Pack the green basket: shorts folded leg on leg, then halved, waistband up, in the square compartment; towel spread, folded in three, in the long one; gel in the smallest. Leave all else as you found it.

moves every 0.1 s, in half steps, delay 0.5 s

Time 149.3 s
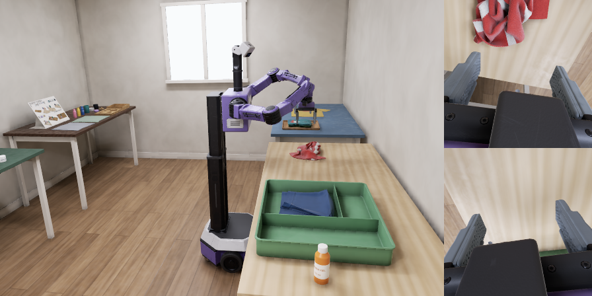C517 R626635796500600500599500485094e567608744 L637634870500600500401500515094e599574944

R532490582500504500500e552486553 L543492591500504500500
R536490595500504500500e558486566 L549490604500504500500
R536490595500506500500e558488572 L551490605500506500500
R529492582e547490563 L543490588
R523492560 L533492568
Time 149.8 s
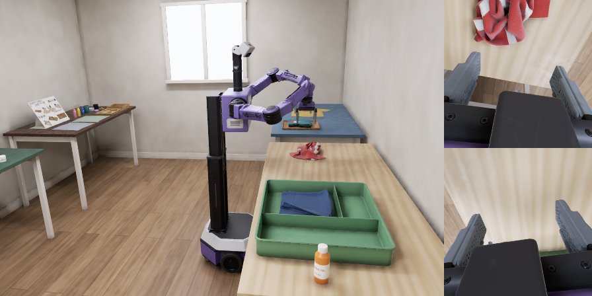C517 R627634798500600500599500485094e568607745 L638634872500600500401500515094e599575946

R511496536 L518496540501502501500
R506498516
L501500504
L500500500
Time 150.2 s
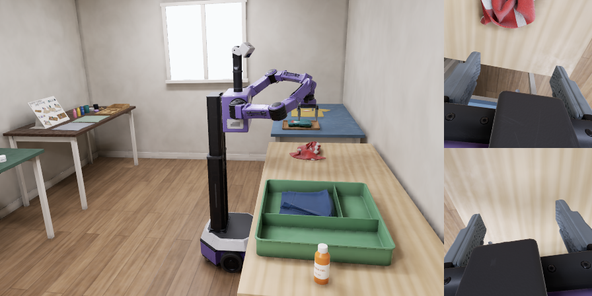C517 R633633812499600500598501483094e578605755 L646633887500600500401500517094e596578955

hold
hold
B504500499
B516500496
